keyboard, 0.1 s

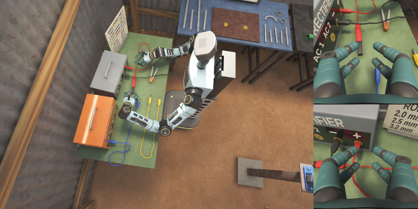R -94 1270 785, -82 58 5, 5 -1 100, 26, tips 19 -21 131, 19 21 131, -19 21 131, -19 -21 131. L -123 1263 483, 16 58 80, 98 1 -20, 26, tips 19 21 131, 19 -21 131, -19 -21 131, -19 21 131. Base. Camera 2204, 5 95 31, 100 -5 0

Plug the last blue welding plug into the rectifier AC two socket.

R> x1 L> d6 f13 s13 k1 e1
